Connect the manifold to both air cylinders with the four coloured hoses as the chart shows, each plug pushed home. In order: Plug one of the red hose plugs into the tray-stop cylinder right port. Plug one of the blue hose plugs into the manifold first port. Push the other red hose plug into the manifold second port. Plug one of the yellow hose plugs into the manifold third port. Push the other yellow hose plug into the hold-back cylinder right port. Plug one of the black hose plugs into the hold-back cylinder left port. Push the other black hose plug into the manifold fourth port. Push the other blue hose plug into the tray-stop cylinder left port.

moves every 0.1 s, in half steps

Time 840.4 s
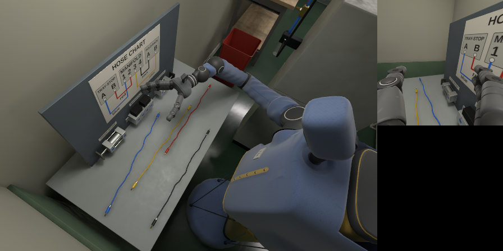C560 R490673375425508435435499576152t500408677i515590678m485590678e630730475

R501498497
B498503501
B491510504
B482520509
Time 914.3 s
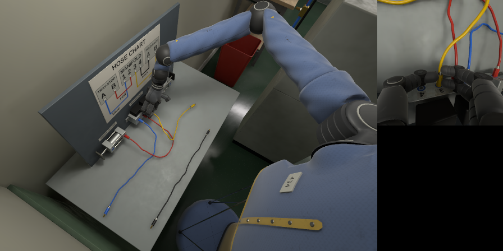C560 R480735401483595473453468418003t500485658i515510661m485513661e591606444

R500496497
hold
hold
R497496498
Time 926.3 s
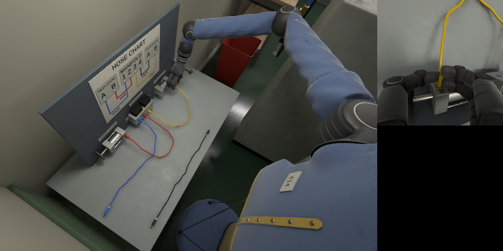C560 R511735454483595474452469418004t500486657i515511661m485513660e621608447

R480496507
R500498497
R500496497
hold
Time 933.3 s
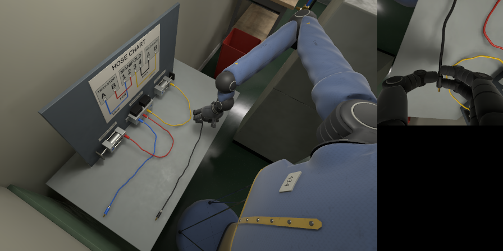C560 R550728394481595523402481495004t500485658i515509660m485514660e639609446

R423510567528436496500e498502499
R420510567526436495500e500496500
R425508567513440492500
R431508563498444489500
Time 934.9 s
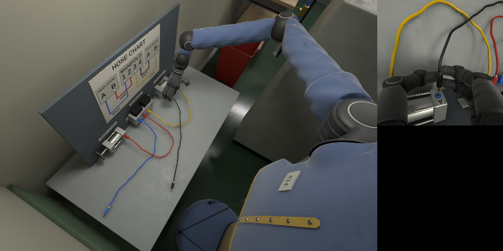C560 R506735431483595474453469417004t500485658i515509661m485514660e623614446

hold
hold
hold
R497498500
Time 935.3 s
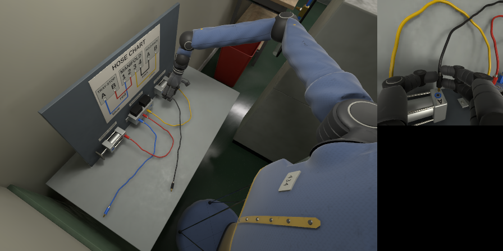C560 R506735431483595475453469417004t500485658i515509661m485514660e623614446

R493500502
R492500504
R490498503
R492496501
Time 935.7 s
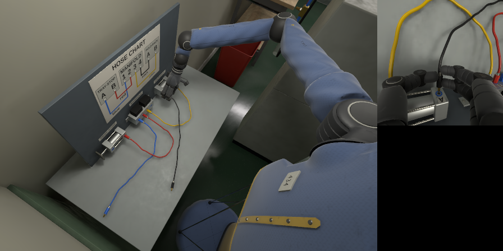C560 R504736432483595475453469417004t500485658i515509661m485514660e621615446

R493496502
R493496502
R493496502
R490498503
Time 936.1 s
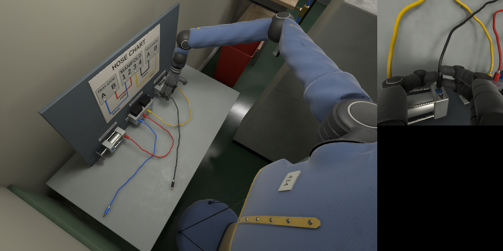C560 R502735433483595475453469417004t500485658i515509661m485514660e619615446

R490498503t500513493i500487493
R490496503t500515491i500486491m500487493e479494502
R488496503t500516490i500484490m500486492e480498500
R488496503t500517490i500483490m500485492
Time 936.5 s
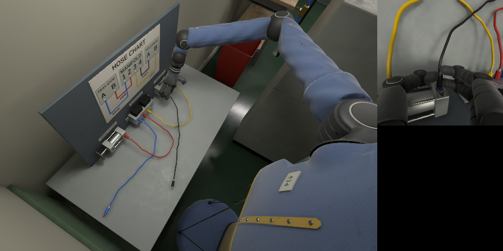C560 R501735434483595475453469417004t500485658i515509661m485514660e617614446

R486496505500500500500
R485496506
R481496508
R480496510
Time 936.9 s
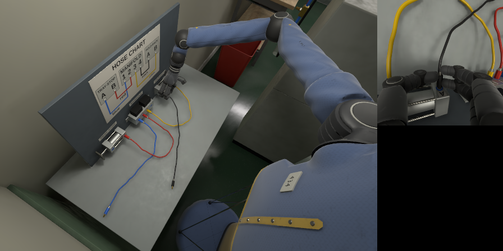C560 R501736434483595474453469417004t500485658i515509661m485514660e616615446

R498498499
R500496497
hold
hold
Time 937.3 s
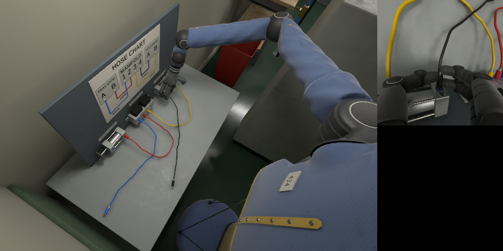C560 R501736434483595475453469417004t500485658i515509661m485514660e617614446

hold
hold
hold
R493496500
R490496503
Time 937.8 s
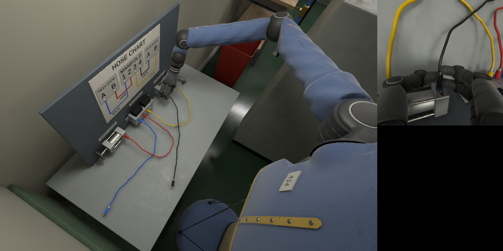C560 R501736434483595475453469417004t500485658i515509661m485514660e617615446

R486496505
R482496507
R481496508
R477496510
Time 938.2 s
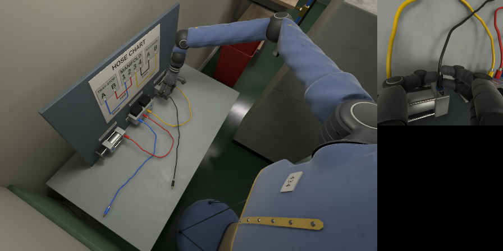C560 R500736434483595474453469417004t500485658i515509662m485514660e616615446

R474494511
R473494512
R469494514
R473496512
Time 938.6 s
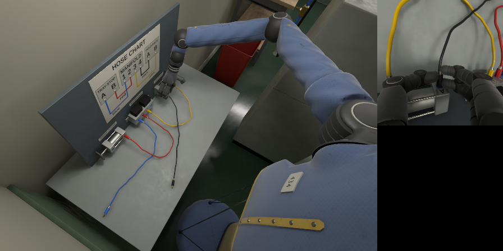C560 R499735435483595474452469417004t500485657i515509661m485514660e615615446

R469496514
R500498497
hold
hold
